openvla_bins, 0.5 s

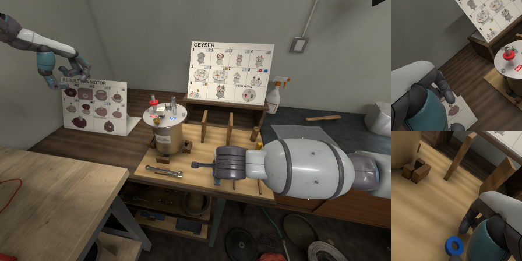R 94 182 635, -1 77 64, 19 -63 75, 27, tips 24 25 133, 25 90 135, 9 54 93. L -411 -155 505, -1 77 64, -38 59 -71, 24, tips 24 -27 133, 25 -89 135, 9 -55 93. Base. Head 11 40. Camera 575, 0 -77 -64

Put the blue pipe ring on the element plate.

127 134 133 130 128 128 56 128 128 128 128 128 128 128 128 128 128 128 128 128 128 128 52 128 128 128 128 128 128 128 128 128 128 128 128 128 128
